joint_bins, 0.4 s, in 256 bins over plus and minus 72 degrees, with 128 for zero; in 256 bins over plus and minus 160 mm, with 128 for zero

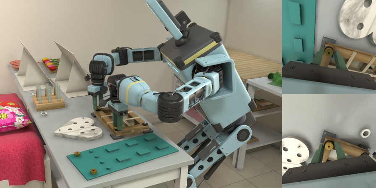R joints 117 15 -84 81 -97 93 -73, 562 -43 55, 0 0 -100, -67 -75 0, 35. L joints 113 45 -81 109 84 -95 81, 496 205 54, 0 0 -100, 30 -95 0, 35. Torso joints 307. Base. Camera 708 1622 727, -21 -92 -34, -98 21 3

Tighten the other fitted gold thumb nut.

129 128 125 128 129 127 46 81 126 128 131 129 126 127 210 81 129 128 128 128
